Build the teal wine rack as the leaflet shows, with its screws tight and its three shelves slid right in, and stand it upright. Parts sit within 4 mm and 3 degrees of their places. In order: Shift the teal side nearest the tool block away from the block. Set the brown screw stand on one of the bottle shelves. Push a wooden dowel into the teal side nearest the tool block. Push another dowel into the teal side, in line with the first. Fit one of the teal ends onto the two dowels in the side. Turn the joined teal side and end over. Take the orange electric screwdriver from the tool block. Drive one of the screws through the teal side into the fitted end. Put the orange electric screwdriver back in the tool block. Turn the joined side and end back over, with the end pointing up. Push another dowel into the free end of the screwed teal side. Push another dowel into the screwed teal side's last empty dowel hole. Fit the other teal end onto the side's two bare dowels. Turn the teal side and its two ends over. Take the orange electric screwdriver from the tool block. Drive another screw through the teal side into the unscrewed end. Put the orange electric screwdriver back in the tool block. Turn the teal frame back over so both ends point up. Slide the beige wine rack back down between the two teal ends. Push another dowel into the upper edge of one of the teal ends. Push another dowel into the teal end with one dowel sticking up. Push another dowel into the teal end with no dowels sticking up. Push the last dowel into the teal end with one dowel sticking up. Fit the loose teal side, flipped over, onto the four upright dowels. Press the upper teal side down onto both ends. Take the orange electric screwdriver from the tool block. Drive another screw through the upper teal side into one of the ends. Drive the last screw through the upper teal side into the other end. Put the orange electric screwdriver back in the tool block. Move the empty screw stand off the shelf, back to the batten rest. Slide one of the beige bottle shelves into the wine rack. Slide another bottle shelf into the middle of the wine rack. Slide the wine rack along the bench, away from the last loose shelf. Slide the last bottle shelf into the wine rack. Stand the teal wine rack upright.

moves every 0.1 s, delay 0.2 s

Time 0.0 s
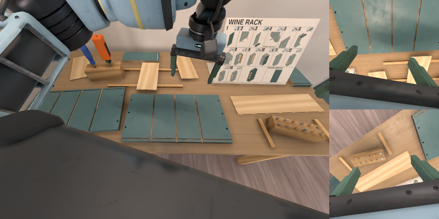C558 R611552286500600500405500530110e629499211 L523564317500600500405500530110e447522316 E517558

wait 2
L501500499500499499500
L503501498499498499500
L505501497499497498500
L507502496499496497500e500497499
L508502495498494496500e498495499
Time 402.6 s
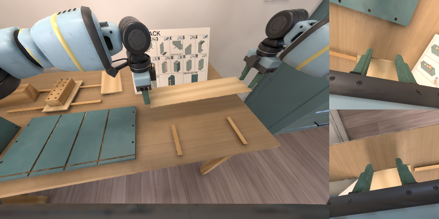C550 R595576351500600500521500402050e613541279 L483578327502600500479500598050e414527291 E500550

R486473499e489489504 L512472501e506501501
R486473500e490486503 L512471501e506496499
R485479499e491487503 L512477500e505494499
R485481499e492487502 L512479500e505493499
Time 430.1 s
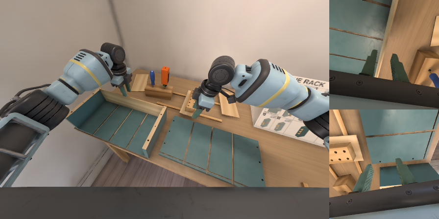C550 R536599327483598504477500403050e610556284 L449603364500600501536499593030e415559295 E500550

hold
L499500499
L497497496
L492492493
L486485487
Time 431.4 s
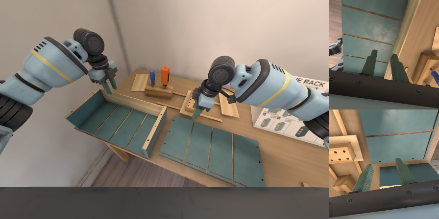C550 R536599327483598504477500403050e610556284 L437590352500600501536499593030e397553288 E500550

hold
B500501501
B502506504
B505514510
B507521516
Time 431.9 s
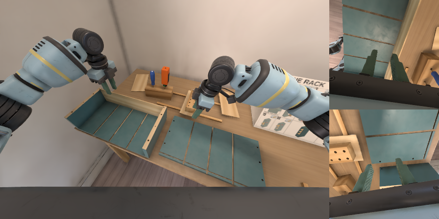C550 R536599327483598504477500403050e610556285 L437590352500600501536500593030e396553289 E500550

B508525519
R498500500 B508524518
B506518513
B503509507
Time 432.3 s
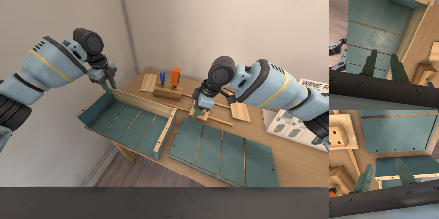C550 R536599327483599504477500403050e611556284 L437590352500600500536500593030e397553288 E500550

hold
hold
hold
hold
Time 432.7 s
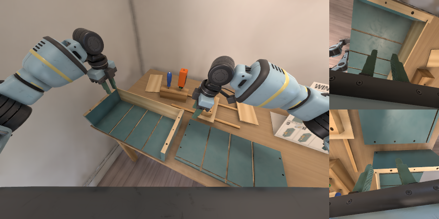C550 R536599327483598504477500403050e610556285 L437590352500600500536500593030e396553288 E500550

hold
hold
hold
R500500500500500500482
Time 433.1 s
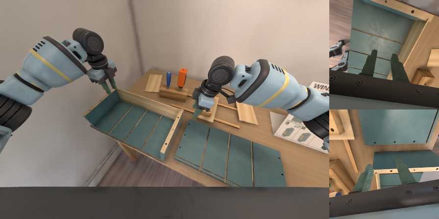C550 R536599327483598504477500403050e610556284 L437590352500600500536500593030e397553288 E500550

hold
hold
hold
R501500500500500500489
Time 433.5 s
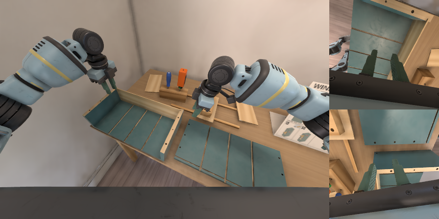C550 R536599327483598504477500403032e610556284 L437590352500600500536500593030e397553288 E500550

R501500502500502500500
R504502505500506500500
R508504511499512499500
R513506518498518498500
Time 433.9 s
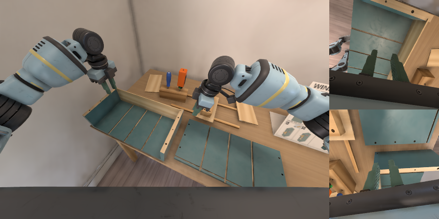C550 R537600328483598505474500404021e610556284 L437590352500600500536500593030e397553288 E500550

R516507522498523498500
R518508524498526498500
R519508525499527498500
R519507525500527498500
